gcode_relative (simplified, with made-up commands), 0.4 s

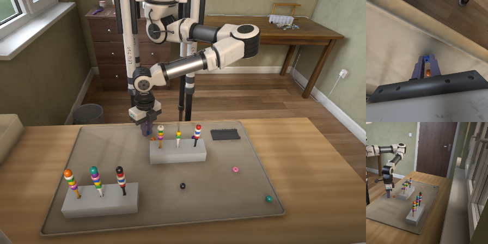R 547 -73 800, 0 0 -100, -62 79 0, 14. Base. Camera 1180 -34 1366, -76 12 -63, 11 99 5

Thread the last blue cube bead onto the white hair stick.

G91 G1 X17.4 Y16.0 Z42.4 A0.0 B0.0 C-5.3 S0.0
